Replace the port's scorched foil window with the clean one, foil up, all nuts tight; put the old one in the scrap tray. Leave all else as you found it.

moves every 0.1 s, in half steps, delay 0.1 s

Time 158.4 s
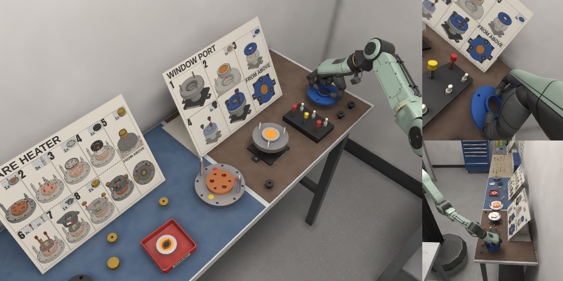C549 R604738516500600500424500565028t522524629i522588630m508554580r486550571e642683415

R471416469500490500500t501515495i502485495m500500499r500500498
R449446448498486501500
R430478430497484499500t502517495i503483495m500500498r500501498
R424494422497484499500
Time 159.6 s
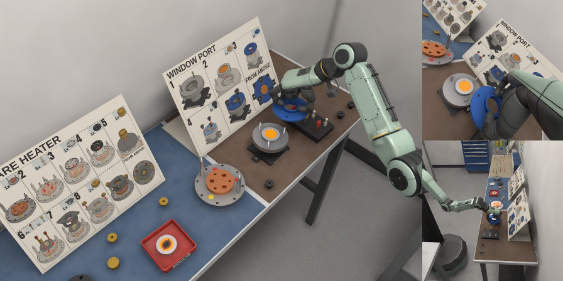C549 R565721476500600501408500540028t522524630i523588631m508554576r486552568e627696396

R436502434498486501500
R456510456498488501500
R479516477498490501500
R492512492
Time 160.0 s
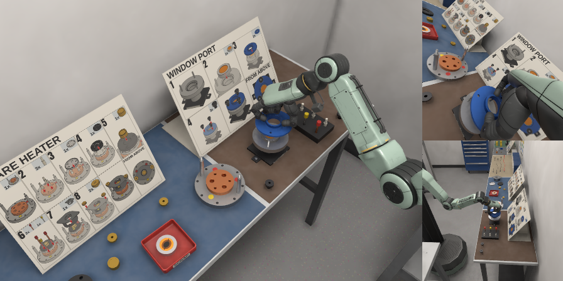C549 R551722462500600501405500531028t522524630i523588631m508554576r486552568e623698390

R497504497
hold
hold
hold
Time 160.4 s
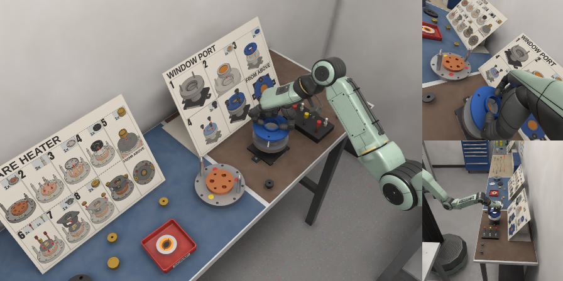C549 R550724461500600500404500529028t522524630i523588631m508554576r486552568e622698389

hold
hold
hold
R502506499500498500500
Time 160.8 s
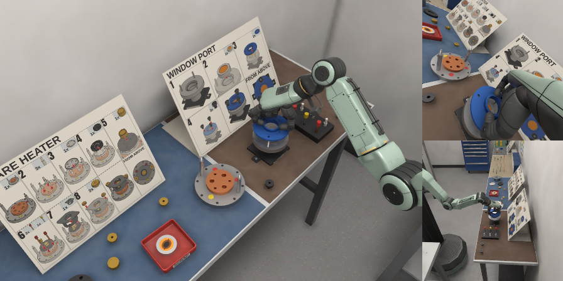C549 R550724461500600500404500529028t522524630i523588631m508554576r486552568e622698389

R504514498
R503518501
R501516502
R500516500
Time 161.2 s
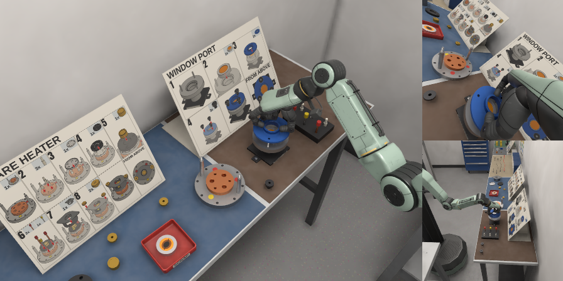C549 R551726461500600500404500528028t522524630i523588631m508554576r486552568e623699389

R500518500
R500518500
R500514500t501517494i502485494m500500499r500500499
R500508500
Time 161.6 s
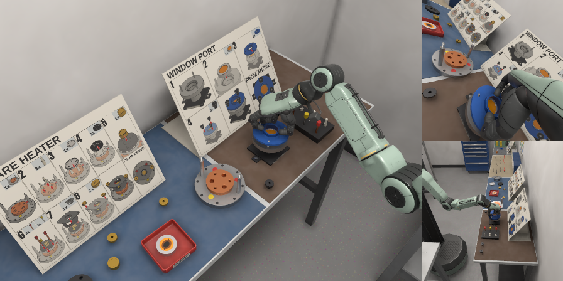C549 R551730461500600500404500528028t522524630i523588631m508554576r486552568e624700388

hold
R500504500
hold
Rt501514496i501487496
Rt500505499i500495499
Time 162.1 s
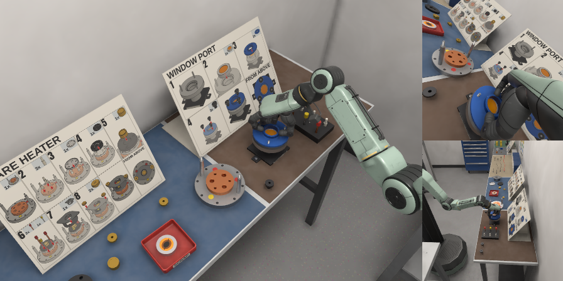C549 R551731461500600500404500528028t522524630i522588630m508554576r486552567e624700387

R500502500t500499500i500500501
R501500502i500501500
R501496502t500499500
R500494500t500499500i500501500
R500492500t497497503i500503503
R500492500t498492509i498505509m500499504r500499504
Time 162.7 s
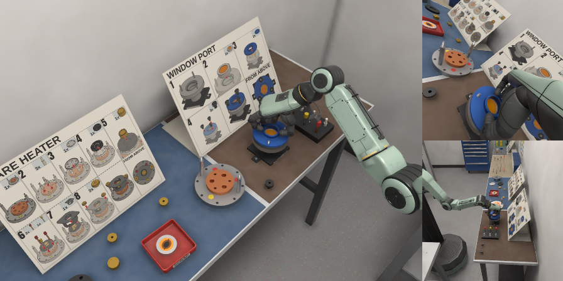C549 R551730461500600500404500528031t522522630i522590631m508554576r486552567e624700388

R500490500t497496507i498505509m500499507r500499506
R500484500i498502504m500500507r500499506
R500478500t499501501i499501501m500500507r500499506
R500464500m500500507r500499506
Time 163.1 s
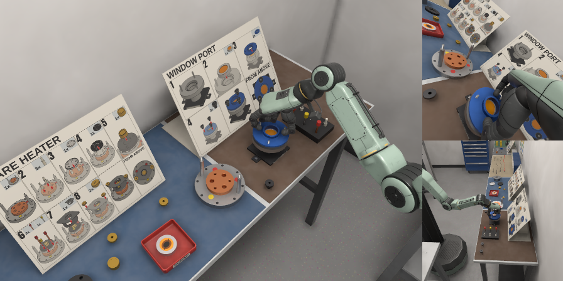C549 R551728461500600500404500528038t519517638i520595640m508553582r486551573e623699388

R500456500t501500500r500498505
R500462500m500500503r500499503
R500478500
R500490500m500500501r500500501
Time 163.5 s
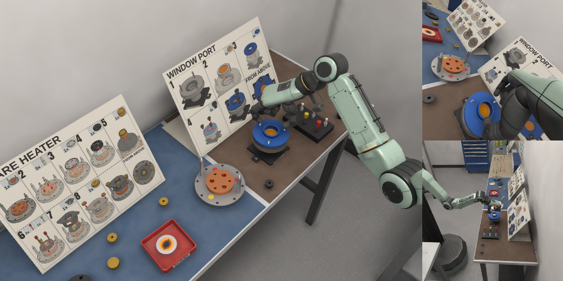C549 R551720461500600500404500528038t520517638i520595640m508553589r486548579e622698390

R500494500
hold
hold
hold
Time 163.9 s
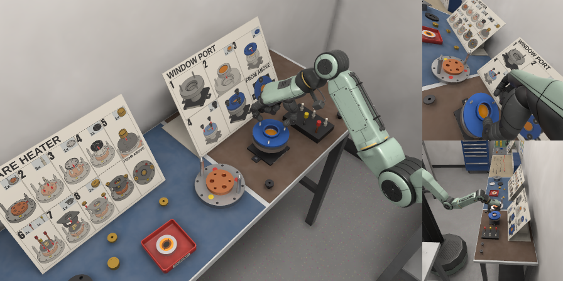C549 R551718461500600500404500528038t520517638i520595640m508553590r486548580e622697391

Rt500499501i500501501m500500501
Rt501494506i502508507m499501514
Rt504484510i504519510m498511537
Rt499476509i506525508m499545554
Rt497479504i507518503m501563544
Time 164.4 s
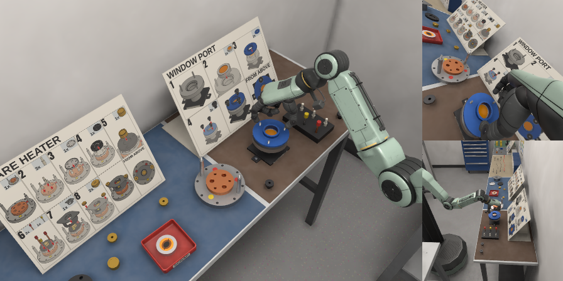C549 R551718461500600500404500528059t522505646i522611649m507557617r486548580e622697391

Rt501486499i507508499m502553520
Rt500494498i505503499m502533503
Rm501515499
Rt498499500
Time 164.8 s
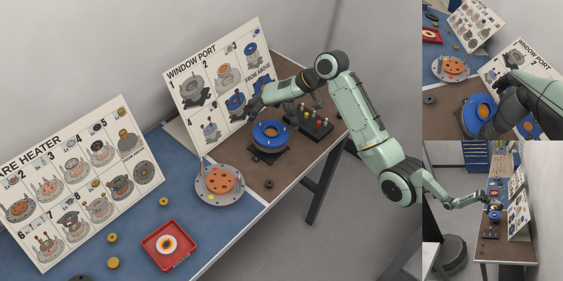C549 R551718461500600500404500528115t521488648i530625649m508621650r486548580e622697391

hold
R498498496t500508501i500494501m500497500
R498496481500502500500t500511501i500491501m500493500
R498494461500504500500t500513501i500489501m500490501
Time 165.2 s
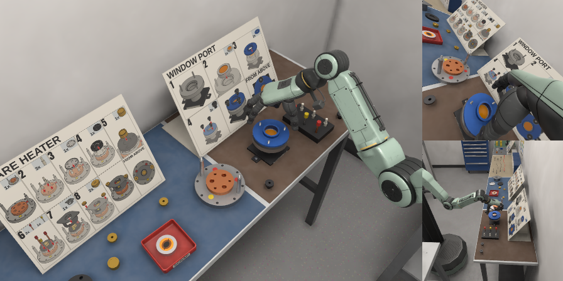C549 R551718461500600500404500528115t519489648i531624649m508625649r486548580e622697391

R498496431500510500500t500511500i500490500m500489500
R496498408500516500500t500511500i500490500m500489500
R495500395500516500500t500511500i500490500m500489500
R493506396499516498500t500511500i500489500m500489500
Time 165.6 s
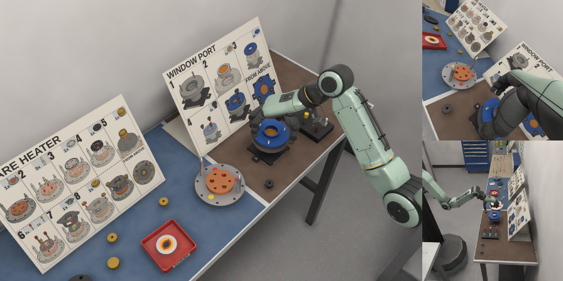C549 R550717444499600500407499537083t520506649i531608650m508610650r486548580e624703381

R495528404499516498500t500511500i500489500m500489500
R495552419499516498500t500511500i500489500m500489500
R498576451498516501500t500510500i500489500m500489500
R499584478498516501500t500509500i500489500m500489500
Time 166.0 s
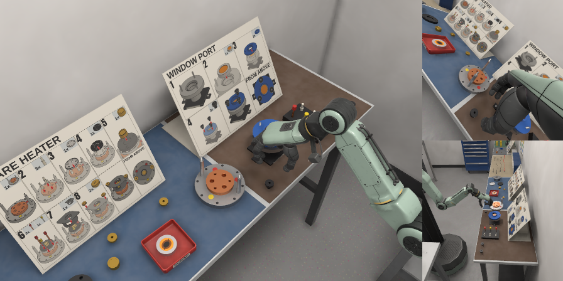C549 R548725425500600501412500548056t520520649i531594650m508596650r486548580e629710364

R499568494500512500500t500502500i500495500m500495500
R500542500500506500500t500502500i500496500m500495500
R501520502t500502500m500497500
R500506500t500506499i500496499m500497499r500500499
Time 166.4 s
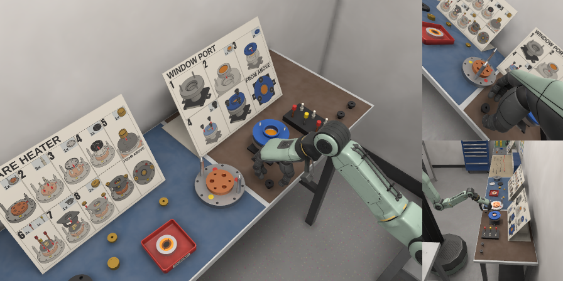C549 R549738423500600500416500555042t520525649i531586650m508587650r486548580e635713357

R499502498t500501500i500499500m500499500r501500500
Rt500502500i500498500m500498500r500500499
R501500502t501511498i499495499m500494499r500500498
Rt500499500i500501500m500500501r499500500
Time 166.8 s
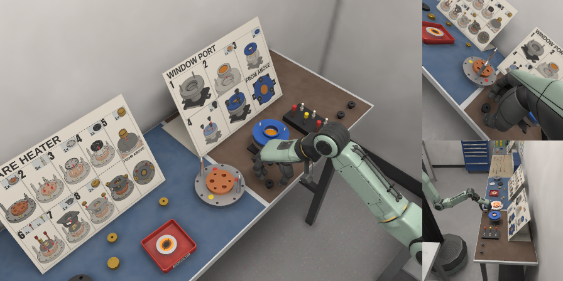C549 R548738423500600500416500555036t520528648i531583650m508584650r487549579e635713357

R500500500m500502500r500500501
Rt499494501
R500504500t500500501i500499500m500499500
R498516501t500504500m500497500
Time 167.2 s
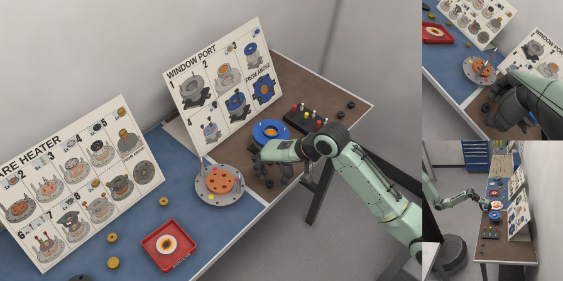C549 R548738423500600500416500555037t519528648i531584650m508585649r487549579e635713357

R496526500t500502500i500499500m500499500
R496526500t500503500i500499500m500499500
R498522501t500499500
R500512500t500499500
